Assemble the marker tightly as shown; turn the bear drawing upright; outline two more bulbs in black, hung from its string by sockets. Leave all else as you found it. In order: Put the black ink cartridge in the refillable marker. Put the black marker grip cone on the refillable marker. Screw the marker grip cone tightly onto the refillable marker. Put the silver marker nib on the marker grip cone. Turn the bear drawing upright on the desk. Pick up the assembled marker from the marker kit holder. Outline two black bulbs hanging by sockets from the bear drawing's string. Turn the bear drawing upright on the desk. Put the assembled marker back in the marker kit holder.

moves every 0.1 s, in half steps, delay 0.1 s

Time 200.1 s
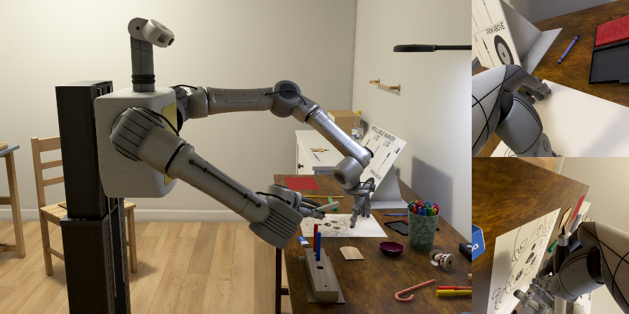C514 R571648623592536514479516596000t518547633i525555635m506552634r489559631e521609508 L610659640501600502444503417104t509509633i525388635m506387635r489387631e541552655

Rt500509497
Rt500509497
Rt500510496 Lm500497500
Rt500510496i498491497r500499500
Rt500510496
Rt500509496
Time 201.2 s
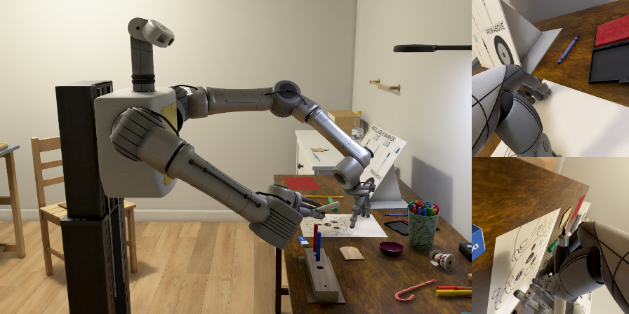C514 R571648623592536514479516596000t518547632i525555636m507551634r489558631e521609508 L610659640501600502444502417104t509509633i525388635m506387635r489387631e541552655

Rt501517493r500497499
Rt501517493
Rt501517493 Lm500497501
Rt501517493
Rt501517493
Rt501517493
Rt501517493
Rt501517493
Rt501517493
Rt501517493
Rt501517493
Rt501517492
Rt501517492
Rt501517492
Rt501517493i496487494
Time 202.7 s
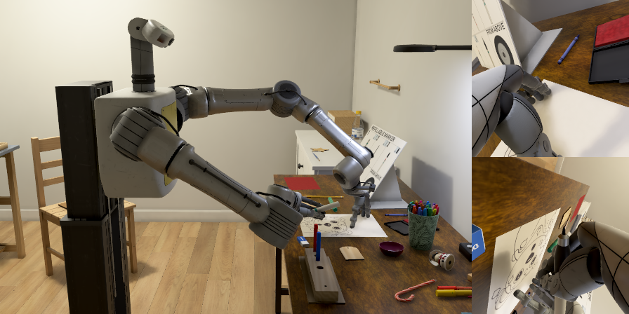C514 R571648623592536514479516596000t518548632i526555635m507551634r489558631e521609508 L610659640501600502444503417104t509509633i525388635m507387635r489387631e541552655

Rt501517493
Rt501517493
Rt501517493
Rt501517493
Rt502517493
Rt502517493 Lm499497500
Rt502517493
Rt502517493
Rt502517493
Rt502517492
Rt502517492
Rt502517492
Rt502517493i495487494
Rt502517493
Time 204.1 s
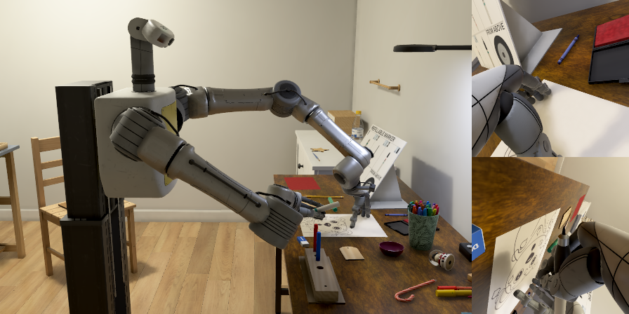C514 R571648623592536514479516596000t518548632i526554635m507551634r489558631e521609508 L610659640501600502444503417104t509509633i525388635m506387635r489387631e541552655

Rt502517493i496486494 Lm500497499
Rt502517493
Rt502517493
Rt502517493
Rt502517493
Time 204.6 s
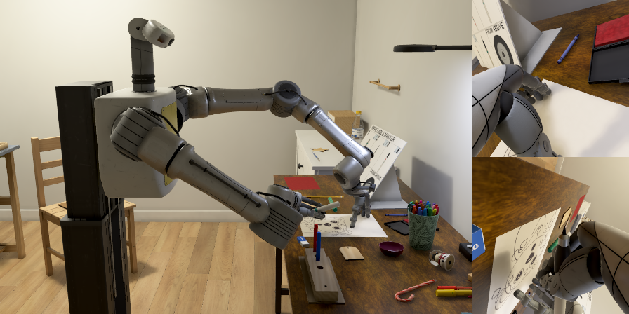C514 R571648623592536514479516596000t518547633i526555635m507551634r489557631e521609508 L610660640501600502444502417104t509509633i525388635m506387634r489387631e541552655

Rt502517492 L496514502m500498501
Rt502517492
Rt502517493
Rt502517493
Rt502517493
Rt502517493
Rt502517493
Rt502517493 Lm500498501
Rt502517493
Rt502517493
Rt502517493
Rt502517493
Rt502517493
Rt502517493 L496514502
Rt502517493 L496510502
Rt502517493 L496492502
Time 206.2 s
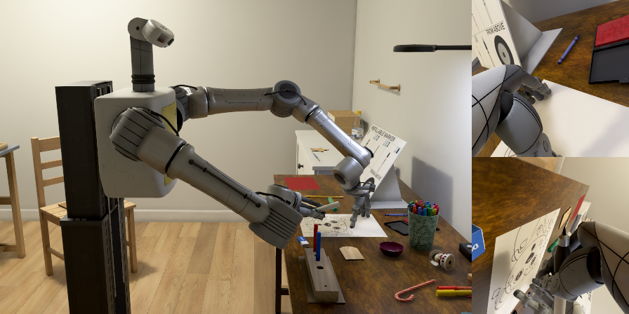C514 R571648623592536514479516596000t518547633i526555635m507551634r489557631e521609508 L610659640501600502444503417104t509509633i525388635m507387636r489387631e541552655

Rt502517493 L496474502
Rt502517493 L496462502497498500500t500499500
Rt502517493 L496458499493494500500t500503500m500501499
Rt502517493 L497452500486486502500m500502499
Rt502517493 L499448502480482503500t500503500
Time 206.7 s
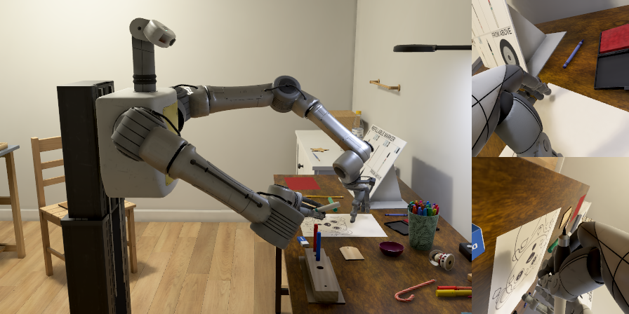C514 R571648623592536514479517596000t518547633i526555635m507551634r489557631e521609508 L610654641501600500446501416104t509507633i525388635m507386636r489387631e540547658

Rt502517493 L495442504476478505500
Rt502517493 L487440500474474505500
Rt502517493 L473444492472474507500
Rt502517493 L459452484472474507500
Rt502517493 L447462480475476506500
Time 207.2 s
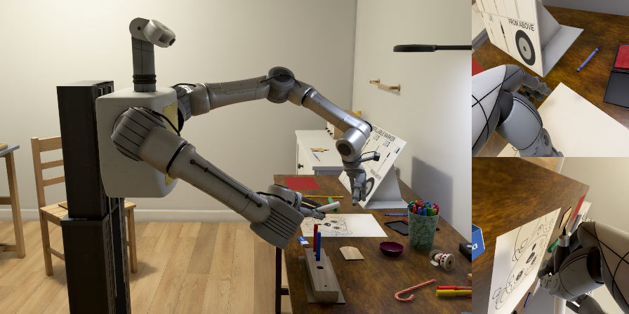C514 R571648623592536514479517596000t518547633i526555635m507551634r489557631e521609508 L607640640500598480464481409104t509510633i525388635m507387635r489387631e536540669

Rt502517493 L440472477478480506500
Rt502517493 L437480474479482504500
Rt502517493 L435484473482484504500
Rt503517493 L435486473482484504500
Rt503517493 L436486471484486505500e485490523
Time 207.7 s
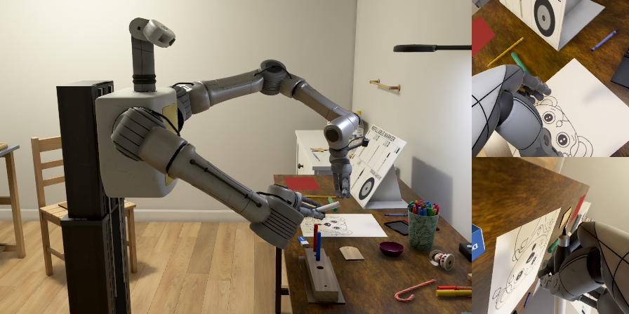C514 R571648623592536514479517596000t518547633i526555635m507551634r489557631e521609508 L593633634502592462482463409104t509510633i525388635m507387635r489387631e530534680

Rt503517493 L443490476486486505500e487488517
Rt503517493 L455492480489490504500
Rt503517493 L474494488493494502500
Rt503517493 L489496494
Rt503517493
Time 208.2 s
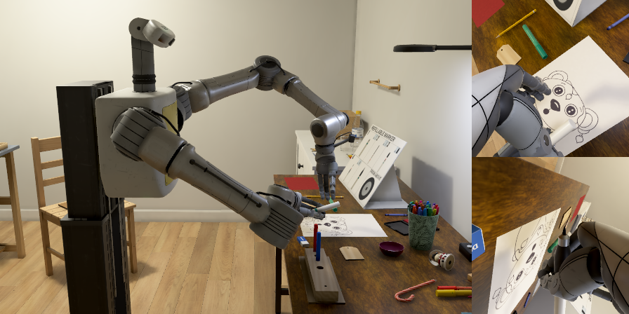C514 R571648623592536514479517596000t518547633i526555635m507551634r489557631e521609508 L581631628505588452492453412104t509510633i525388635m507387635r489387631e526531685

Rt503517493
Rt503517493
Rt503517493
Rt503517493 L497498498
Rt503517493
Rt503517493
Rt503517493
Rt503517493
Rt503517493
Rt503517493
Lr499511501
Lr498545493
Li501500500r499563468
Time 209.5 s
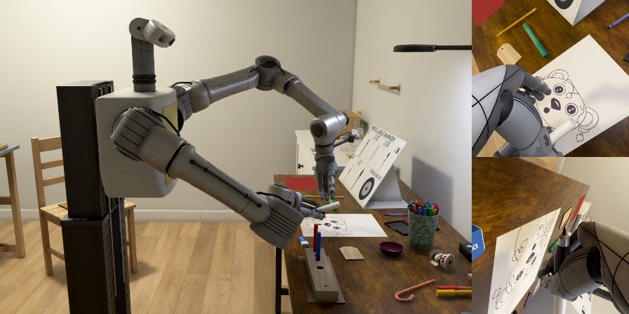C514 R571648623592536514479517596000t518547633i526555635m507551634r489557631e521609508 L581631628505588452492452412104t509510633i525388635m507387635r489390632e526531685

Lr501553444
Lr502524451
Rm499496498
Rt503516492i496487494 Lr501500492
Ri497487494 Lt500498500i500501500m500501500r500499497
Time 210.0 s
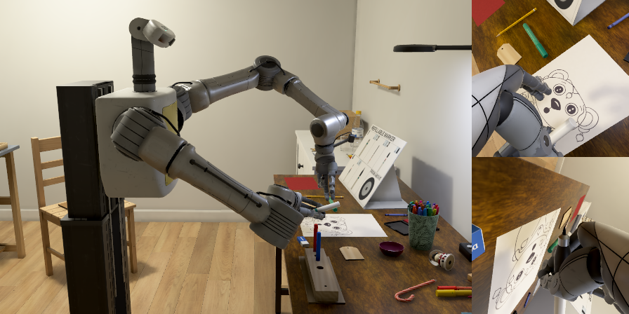C514 R571648623592536514479517596000t518547633i526555635m507551634r489557631e521609508 L581631628505588452492452412104t509510633i526388635m507387635r489457574e526531685

Rr500497499 L500506493t501495501i500506501m500505501
L503518487t501494500i500507500m500506500
Ri494488495 L504524485t501494500i500506500m500505500
Rt503516494r500496498 L503520487t501496500i500505500m500504500
L500514490t501494500i500506500m500505500
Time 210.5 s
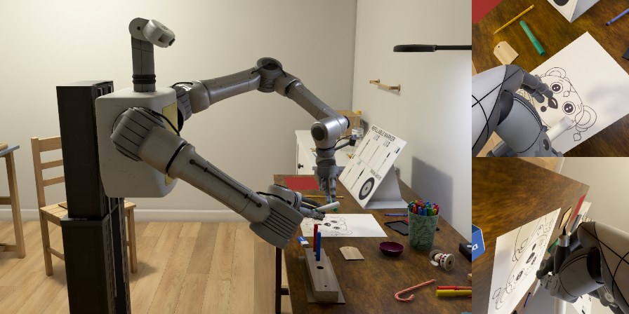C514 R571648623592536514479517596000t518548632i527554635m506551634r489557631e521609508 L582634626504588452492452412093t510503634i526395635m507393635r489456571e528533683

Ri496485494m500496498r500497499 L497512490t501494500i500506500m500505500
Rt503517493i496485493r500498499 L497512490t501495500i500505500m500505500
Ri496485493 L499512492t501494500i500506500m500505500
L500508493t501494500i500506500m500505500
Lt501495500i500506500m500505500
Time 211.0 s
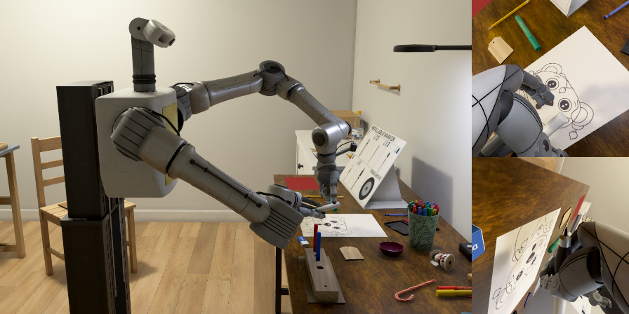C514 R571648623592536514479517596000t518547633i522556636m506550634r489557631e521609508 L582638624504588452492452412077t511495634i526404635m506400635r489456571e530536681

Lt501495500i500506500m500505500
Rr500498499 Lt501495500i500505500m500505500
Lt501495500i500505500m500505500
Lt501496500i500505500m500505500
Rt503518493 Lt501496500i500505500m500505500
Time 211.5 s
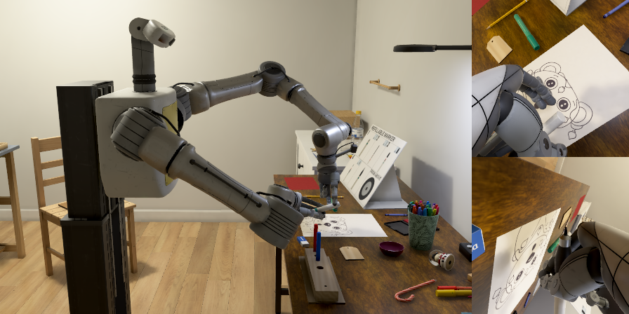C514 R571648623592536514479517596000t518547633i524555636m506550634r489557631e521609508 L582638624505588452492452412060t512487634i525413635m506408635r489456571e530536680

Rt503518493 Lt501496500i500505500m500505500
Rt503517493 Lt501496500i500505500m500505500
Rt503518492r500498499 Li500505500m500505500
Rt503518492 Lt501497501i500505500m501505500
Rt503518492 Lt500497501i500505500m501505500
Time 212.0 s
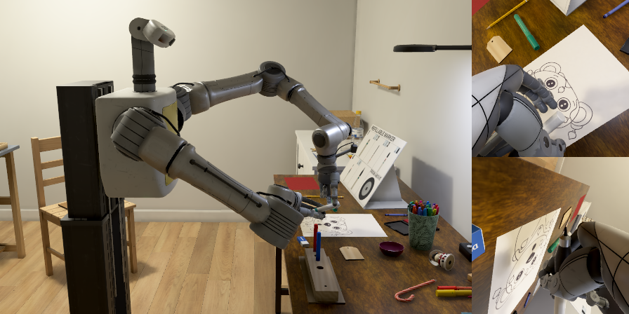C514 R571648623592536514479517596000t518547633i524555636m506550634r488557631e521609508 L582638624505588452492452412046t513481634i525421635m506416635r489456571e530536680

Rt502517492 Lt501496500i500504500m500505500
Rt502517492 Lt501495500i500505500m500505500
Rt502517492 Lt501495500i500505500m500505500
Rt502517493 Lt501496500i500505500m500505500
Rt502517493 Lt501496500i500505500m500505500
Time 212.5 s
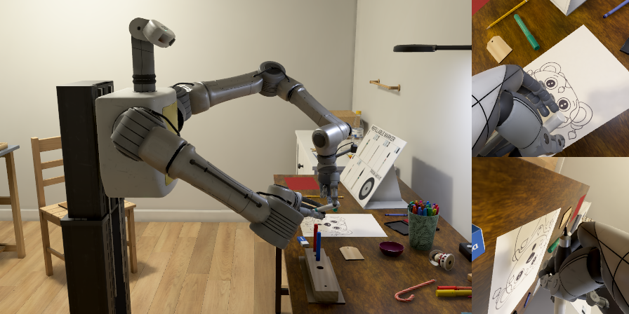C514 R571648623592536514479517596000t518547632i524555636m506550634r488557631e521609508 L582638624505588452492452412032t514475634i525429635m507424635r489456571e530536680

Rt502517493r500499499 Lt501495500i500505500m500505500
Rt502517493 Li500505500m500505500
Rt502517493r500499500 Lt501496500i500505500m500505500
Rt502517493 Lt501496500i500501500m500505500
Rt502517493 Lt501495500m500505500
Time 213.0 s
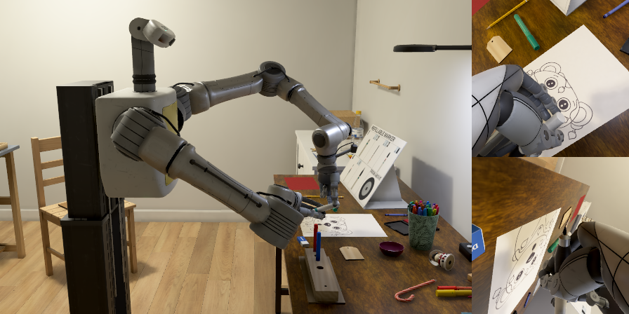C514 R571648623592536514479517596000t518547633i524555636m506550634r488558631e521609508 L582638624505588452492452412019t515469634i526436636m507432635r489456571e530536680

Rt502517493 Lt501495500i500499500m500505500
Rt502517493r500498499 Lt500499499i500502499m500501499
Rt502517493 Lt500493498i499506499m499504498r500500499
Rt502517493 Lt501486496i499508498m499507496r500500497
Rt502517493r500499500 Lt501483494i499508497m499509496
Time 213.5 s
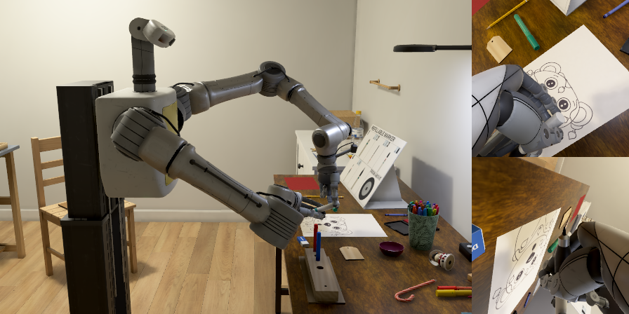C514 R571648623592536514479517596000t518547633i524555636m506550634r488557631e521609508 L582638624505588452492452412014t516466634i526437635m507435635r489456571e530536680

Rt502517493 Lt501484495r500500497
Rt502517493 Lt501483494i498508497m500509496r500500497
Rt501517493 Lt501484495r500500497
Rt501517493r501498499 Lt501484495r500500497
Rt501517493 Lt501484495r500499497
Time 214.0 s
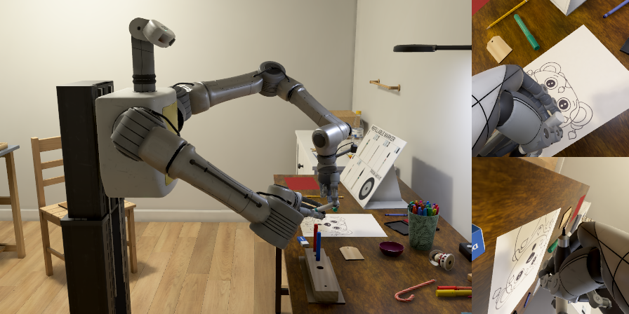C514 R571648623592536514479517596000t518547633i524555636m506550634r488558631e521609508 L582639624505588452492452412012t516465634i525438635m507436635r489456566e530536680

Rt501517493r500498499 Lt501484495r500499497
Rt501517493 Lt501484495r500499497
Rt501516493i497485494 Lt501484495
R498496499t500508497i499493497m500498499r500499500 Lt501484495r500499498
R500494500500500503500t500499500i500500499m500501500r501500500 L500496500500500503500t501484495
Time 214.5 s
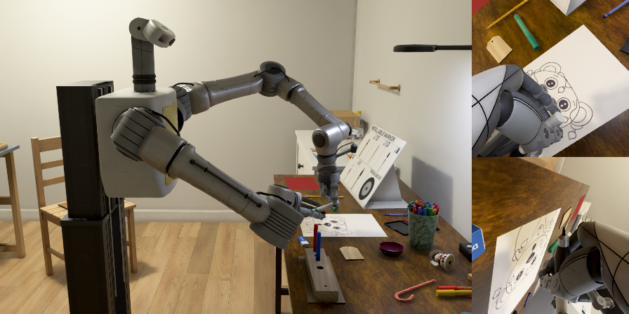C514 R571648623592536514479517596000t518547633i524555636m506550634r488557631e521609508 L582638624505588452492452412012t516465634i525438635m507436635r489455562e530536680

R502492501499500504500i500501500r501501500 L503494502499500504500t501484495r500499499
R503490502501500506500t500499500m500501500r500501500 L505494504498500506500t501484495
R502488504500500507500t500499500i499500500m500501500r500502500 L505494504498500506500t500484495
R502488504500500507500t500498500i499501499m500502500r500502500 L506492502500500507500t500484495m499509497
R503488502500500507500t499493500i500506500m500506500r500505500 L508492503500500507500t500484495
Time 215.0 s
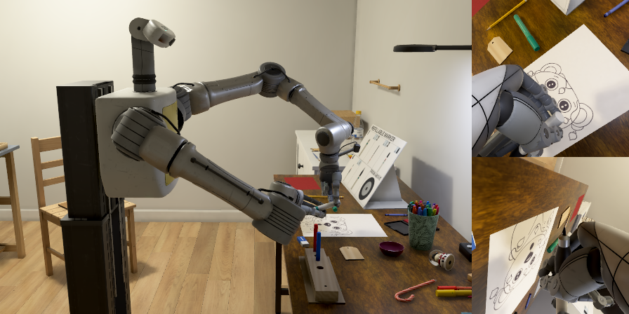C514 R572647624590540514478516596000t518546633i525558636m506552634r489559631e523606509 L584638625501587451494451413012t516465634i525438635m507436635r489454560e530537681

R505488504500500507500t498486501i501511501m500508499r500508500 L508492503500500507500t500484495
R505486504498500509500t497480501i500511500m500512501r500510500 L506488505499500502500t500483495
R504486505498500509500t497483501i500510499m500515501r500510500 L505482506495500494500t500484495m500509496
R505486504498500509500t498488500i500509499m500516501r500511500 L506476509493500487500t500484495
R505488504498500509500t499492501i500510500m500515501r500512500 L504474511492498481500t500484495
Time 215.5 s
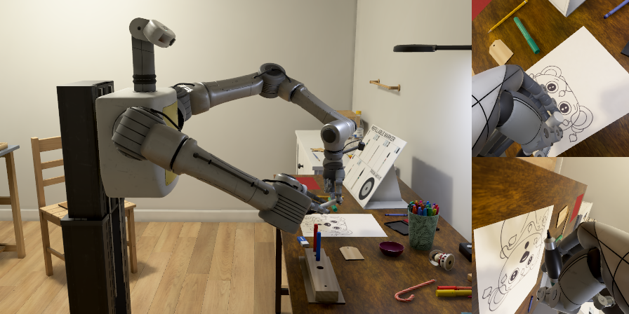C514 R574645625587546514477515596025t515527634i525570636m506565635r489570631e526600510 L586635626499586450495450414011t516465634i525438635m507436636r489454560e530537682

R505486504498500509500t499494500i500509500m500511500r500509500e517464511 L506472512491498476500t500483495i499507498
R505486504500500510500t500497500m500506500r500504500 L505472514489498471500t500483495
R506486505500500510500t500500499 L503472515489498469500t500483495
R506486505498500509500t500501500 L503476515489498469500t500484495
R505486504498500509500 L503476515489496469500t500484495
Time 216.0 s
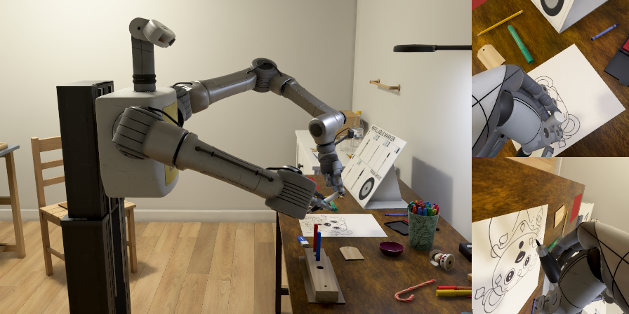C514 R575642627583554513475514596047t513519634i525582635m506581635r489582631e530592512 L588629629518580442485444418011t516465634i526438635m507436636r489454560e522533691

R505486504498500509500 L502478517488496466500t500484495
R505488504498500509500 L501482516490496467500t500483495e475492526
R505488504500500507500 L499484514489496469500t500483495e477496523
R503490502500500507500 L499486514490496470500t500484495
R503490502500500507500 L497490513491498473500t500484495
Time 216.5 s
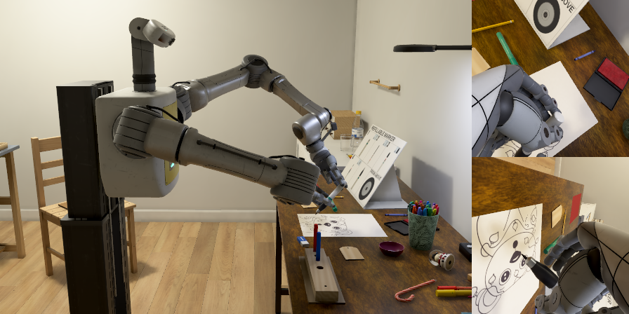C514 R577640628579560513474514596046t513520634i525582635m506581635r489582631e533585514 L591624634540565436471443423011t516465634i526438635m507436636r489454560e515530699

R503490502498500506500 L497492510493498477500t499483495
R502492501499500504500 L497494510493496480500t499483495
R500492500500500503500 L498494506497496485500t499483495
R498496499500500503500 L499496502499498492500t499483495
L500498497500500497500t499483494
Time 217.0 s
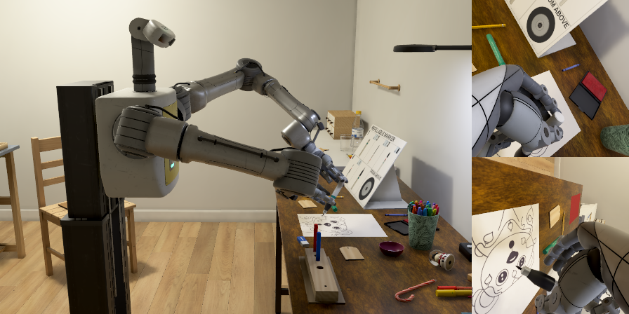C514 R578638629576564512474513596046t513520634i525582635m506581635r489582631e534581516 L591622637554551433461445426011t516465634i526438635m507436636r489454560e510534705

Lt499483494
Lt499483494
Lt499484495
Lt499484495
R497496498 Lt499484495
Lt499484495
R498496496 Lt499484495
Lt499484495
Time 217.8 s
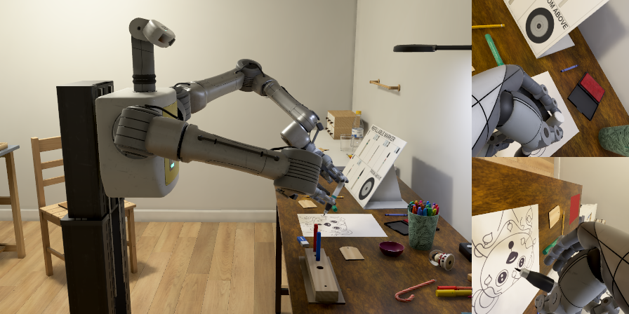C514 R578638629576564512474513596046t513520634i525582635m506581635r489582631e534580516 L591622637554551433461445426011t516465634i526438635m507436636r489454560e510534706

Lt499484495
Rt500502500i500498500m500498500r500498500 Lt499484495
R498498499498498496500t501505500i500495500m500496500r500495500 Lt499484495
R500500497499496492500m500496500r500495500 Lt499484495
R501500496499496492500t501504500i500495500m500496500r500495500 Lt499484495
R502500494499496492500t501503500i500495500m500496500r500495500 Lt499484495
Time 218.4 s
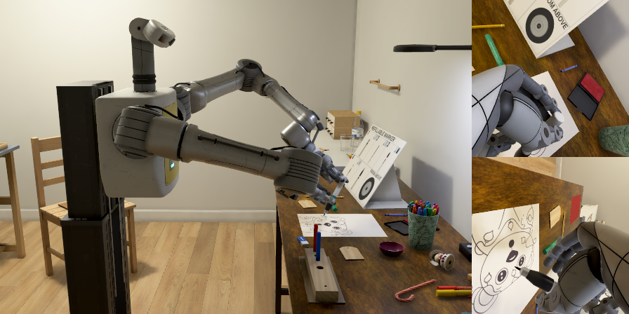C514 R578638629577562513473515595038t514523634i525578635m506578635r489578631e534580515 L592622637554551433461445426011t516465634i526438635m507436636r489454560e510534706

R501500496498496493500t500503500m500496500 Lt499484495
R500500497499496494500t500503500 Lt499484495
Rt500503500i500498500m500499500 Lt499484495
Rt501511497i499493498m500497499 Lt499484495
Rt500501500i500501500m500499500 Lt499484495
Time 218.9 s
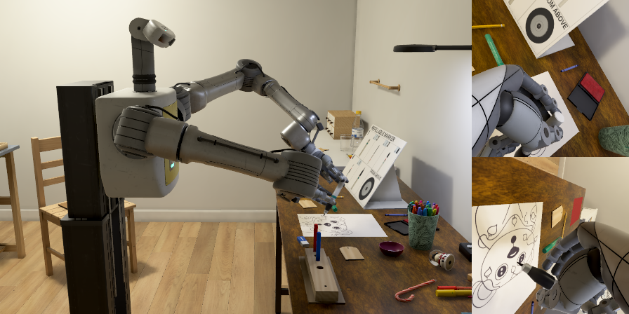C514 R579638628580558515470517594029t515528634i525572635m506573635r489573631e534582515 L592622637554551433461445426011t516465634i526438635m507436636r489454560e510534706

Rt500504500i500498500m500499500 Lt499484495
Rt499495502i501504501m500501501 Lt499484495
Rt500498501i500500501m500499501r500498500 Lt499484495
Rt500501500i500497500m500496500r500495500 Lt498484494
Rt501505500i500495500m500495500 Lt498484494
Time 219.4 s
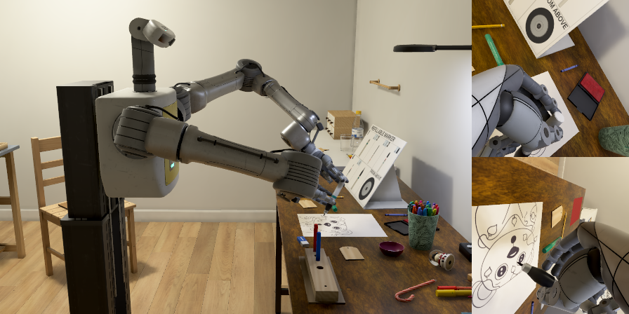C514 R579638628580558515470517594026t515530634i525571636m506572636r489572631e534582515 L592622637554551433461445426011t516465634i526438635m507436636r489454560e510534706

Ri500494500m500495500r500495500 Lt498484494i499506498
Rt501504500i500495500m500495500r500495500 Lt498484495
Rt500501500i500499500m500499500r500495500 Lt498484495
Rt501513496i499494497m500497498r500495500 Lt498484495
Rt503526491i498488495m500494497 Lt498484495
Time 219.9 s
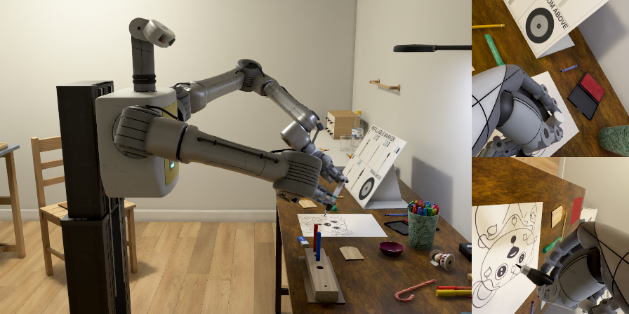C514 R579638628580558515470517594017t516533635i525566636m506567636r489564632e534582515 L592622637554551433461445426011t516465634i526438635m507436636r489454560e510534706

Rt504533486i498483493m500491496r500495498 Lt498484495
Rt503531487r500493497 Lt498484495
Rt503530487i497482493m500490496 Lt498484495
Rt503530487r500494498 Lt498484495
Rt503530487r500495498 Lt498484495
Rt503530487 Lt498483495
Rt503530487 Lt498483495
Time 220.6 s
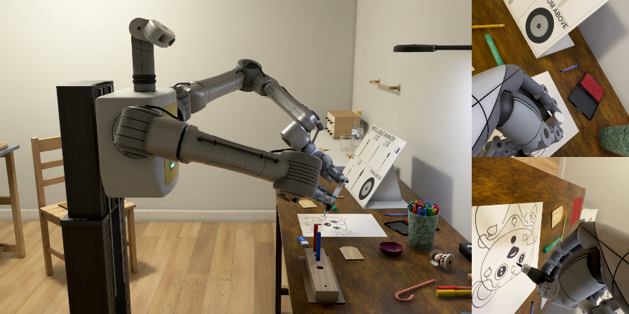C514 R579638628580558515470517594013t516536634i524565635m507566635r489563631e534581515 L592622637554551433461445426012t516465634i526438635m507436636r489454560e510534705

Rt503530487 Lt498483495
Rt503530487 Lt498484494m499510495
Rt503530487 Lt498484494
Rt503530487 Lt498483494
Rt502530487 Lt498483495m499509496
Rt502530487 Lt498483495
Rt501521492i499488496m499493497r500496499 Lt498483495
Rt500506498i500496499m500498499r500499500 Lt498483494
Rt500499500i500501500m500501500r500501500 Lt498483494
Lt498483494
Ri500501500m500501500r500501500 Lt498484495
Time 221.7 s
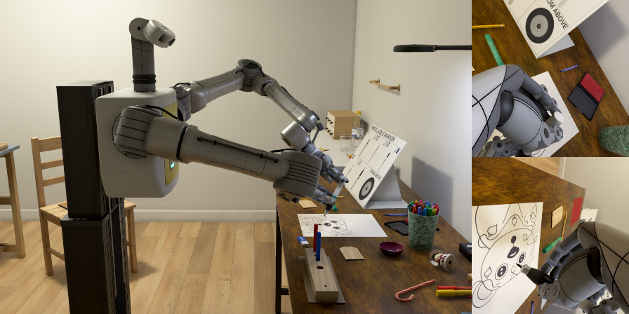C514 R579638628580558515470517594016t516534634i524566635m507567635r489564632e534581515 L592622637554551433461445426011t516465634i526438635m506436635r489454560e510534706

R498500499t500500499i500501500m500501500r500501500 Lt497484495
Rt500498500i500503500m500503500r500503500 Lt497484495
Rt499495500i500505500m500504500r500506499 Lt497484494
Rr500507500 Lt497484494
Rt500498500i501502500 Lt497484495
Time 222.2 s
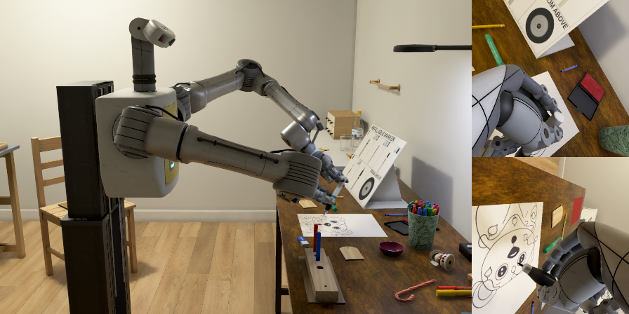C514 R579638628580558515470517594024t515530634i524571635m507571635r489569631e534582515 L592622637554551433461445426011t516465634i526438635m506436635r489454560e510534706

Rr500502500 Lt497484495
Lt497484495
R498498499 Lt497484495
R501498498 Lt497484495
R501500498 Lt497484495
Lt497484495
Lt497484495
